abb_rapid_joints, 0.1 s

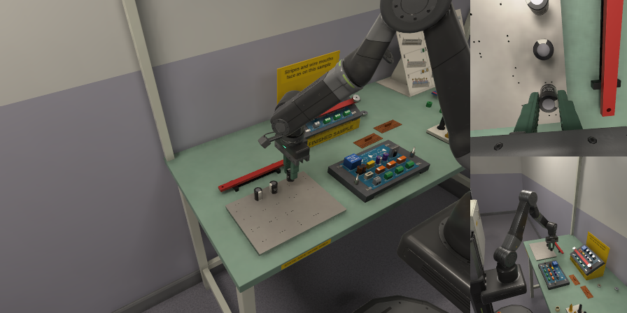R joints -36 43 91 0 46 -52, 490 229 50, 0 0 -100, 100 -4 0, 23. Torso joints 506. Base. Camera -99 684 693, 72 -33 -61, -48 -88 -8
MoveAbsJ [-35.7,43.2,91.1,-0.2,45.7,-52.1], vmax, fine, tool0;
g_MoveTo 23.4;
Set_torso [505.7];
Set_base [0.0,0.0,0.0];

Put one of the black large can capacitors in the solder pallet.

MoveAbsJ [-32.3,38.8,94.1,-0.2,47.3,-47.0], vmax, fine, tool0;
g_MoveTo 0.3;
Set_base [0.0,0.1,0.0];
